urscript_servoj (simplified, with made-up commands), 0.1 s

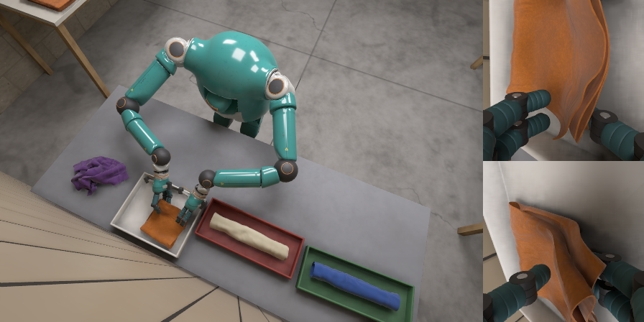R joints 84 41 -60 94 34 -64 -110, 663 -32 42, 68 22 -70, -72 1 -69, 22, tips 0 -20 145, 12 19 147, -12 19 147. L joints 86 50 -66 97 38 -59 71, 663 79 39, 67 -21 -71, -72 1 -69, 22, tips 0 20 146, 12 -19 147, -12 -19 146. Torso joints 412. Base. Camera 766 370 1116, -39 -16 -91, -43 90 2
right: servoj([1.4602, 0.7172, -1.0555, 1.6368, 0.5933, -1.1215, -1.9149])
right: rq_move(211)
right: set_thumb([0.000, -0.020, 0.145])
right: set_index([0.012, 0.019, 0.147])
right: set_middle([-0.012, 0.019, 0.147])
left: servoj([1.4939, 0.8673, -1.1531, 1.6921, 0.6683, -1.0258, 1.2394])
left: rq_move(210)
left: set_thumb([0.000, 0.020, 0.146])
left: set_index([0.012, -0.019, 0.147])
left: set_middle([-0.012, -0.019, 0.146])
set_torso([0.412])
set_base([0.000, 0.000, 0.0000])

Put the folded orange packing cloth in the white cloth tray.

right: servoj([1.4659, 0.7189, -1.0525, 1.6408, 0.6192, -1.1352, -1.9204])
right: rq_move(208)
right: set_middle([-0.012, 0.020, 0.147])
left: servoj([1.4977, 0.8710, -1.1510, 1.6960, 0.6952, -1.0354, 1.2309])
left: rq_move(207)
left: set_thumb([0.000, 0.021, 0.146])
left: set_middle([-0.012, -0.019, 0.147])
